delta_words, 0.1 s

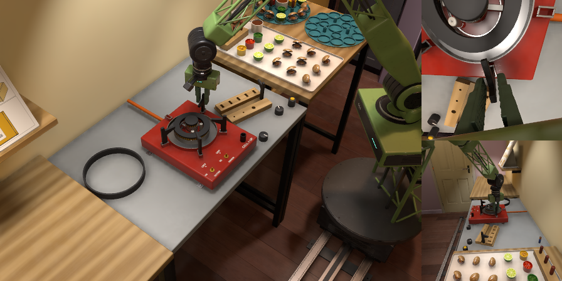R -24 1073 1209, 0 100 0, -94 0 34, 19. Base. Camera 1998, 0 72 69, 100 0 0

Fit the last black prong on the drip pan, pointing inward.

R up 5 B500500500
